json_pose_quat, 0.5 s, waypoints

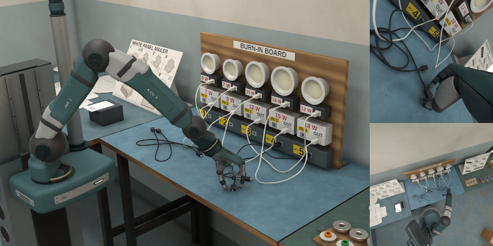R 491 385 15, 11 -9 -99, 62 78 0, 18, tips 15 23 124, 15 69 125, 6 43 72. Base. Camera 1378 -687 802, -66 65 -38, 71 70 -5
{"arm": {"position": [0.491, 0.385, 0.015], "rotation": [0.066, 0.329, 0.942, -0.023], "gripper": 0.018, "thumb": [0.015, 0.023, 0.124], "index": [0.015, 0.069, 0.125], "middle": [0.006, 0.043, 0.072]}, "base": [0.000, 0.000, 0.000]}

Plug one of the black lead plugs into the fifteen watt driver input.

{"arm": {"position": [0.487, 0.387, 0.058], "rotation": [0.066, 0.325, 0.943, -0.022], "gripper": 0.000, "thumb": [0.016, 0.041, 0.121], "index": [0.017, 0.054, 0.122], "middle": [0.006, 0.043, 0.066]}}
